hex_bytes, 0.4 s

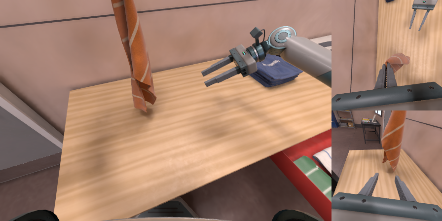R 171 347 467, -82 57 -1, 0 0 100, 61. L -127 38 480, 6 91 40, 49 32 -81, 3. Base. Head 0 50. Camera 1435, 0 77 64, 100 0 0

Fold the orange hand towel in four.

80080080080080080086F8427BC73C78584254BF3F800800800800800
